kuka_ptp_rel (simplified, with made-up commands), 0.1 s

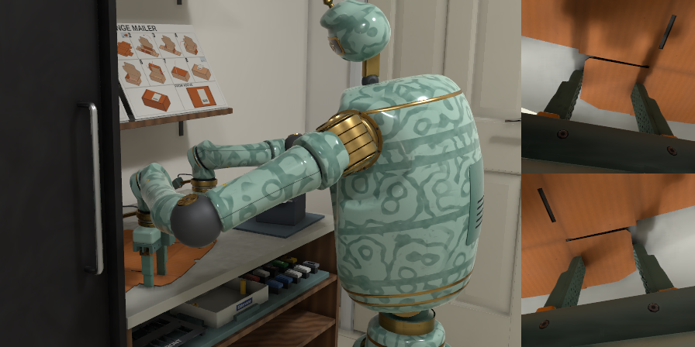R joints 78 16 -74 78 104 -111 -93, 553 -60 16, -1 4 -100, 14 -99 -4, 57. L joints 69 47 -65 101 106 -111 -89, 511 249 16, 0 -4 -100, 12 -99 4, 57. Torso joints 239. Base. Camera -241 1448 544, 38 -90 -21, -92 -39 1

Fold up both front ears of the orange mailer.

R: PTP_REL {A1 0.63, A2 -0.09, A3 -0.07, A4 0.25, A5 0.85, A6 -0.56, A7 0.68}
R: GRIP(55.6)
L: PTP_REL {A1 0.84, A2 -0.08, A3 -0.16, A4 0.18, A5 0.97, A6 -0.73, A7 0.72}
L: GRIP(55.7)
